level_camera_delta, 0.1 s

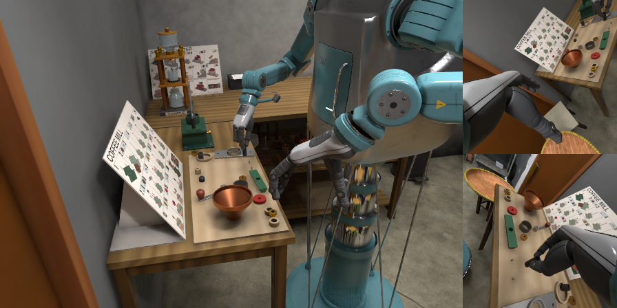R 18 493 1027, 0 100 0, -56 0 -83, 2, tips 15 34 124, 17 57 126, 7 44 68. L 123 347 498, 0 100 0, 93 0 -36, 96, tips 15 12 123, 21 -106 124, 4 -106 125. Base. Camera 588, -2 46 89, 100 5 0

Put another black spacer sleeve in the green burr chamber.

R466464530500511500498t501509497i501491497m500500497 L500500500
